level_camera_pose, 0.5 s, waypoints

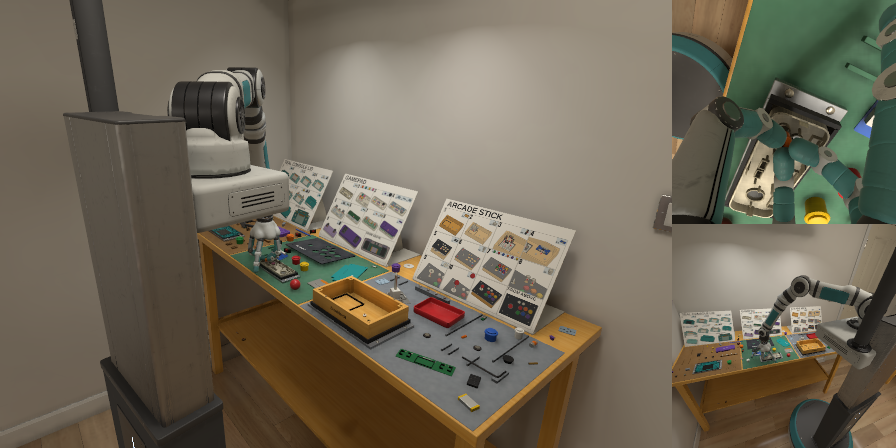R -248 584 1348, -1 100 -2, 99 1 14, 7, tips 0 -11 133, 102 -33 138, 7 9 133, -7 10 133, -102 -33 138. Base. Camera 1465, 0 31 95, 100 -1 0
R438646587499600498599501514007t500500500i500500500m500500500r500500500l500500500 B500500500

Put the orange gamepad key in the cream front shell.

R438648587499600498599501514000t500502498m499498498r502498498
